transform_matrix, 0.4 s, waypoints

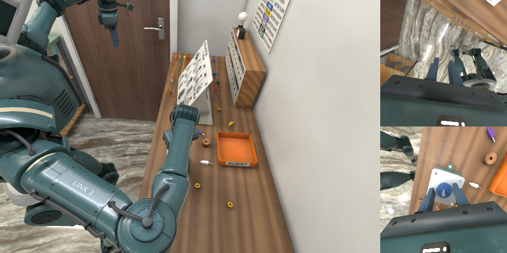R 418 -208 129, 1 23 -97, 100 -2 0, 44. L 360 299 324, 1 -1 -100, -27 -96 0, 23. Base. Camera 221 -582 687, 37 58 -72, 87 -48 7
right matrix: 0.018 1.000 0.009 0.418 0.972 -0.020 0.235 -0.208 0.235 0.005 -0.972 0.129; gripper: 0.044
left matrix: 0.963 -0.270 0.009 0.360 -0.270 -0.963 -0.007 0.299 0.011 0.004 -1.000 0.324; gripper: 0.023
base: 0.000 0.000 0.000

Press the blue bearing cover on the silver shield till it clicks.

right matrix: 0.019 1.000 0.001 0.417 1.000 -0.019 0.010 -0.207 0.010 0.001 -1.000 0.127
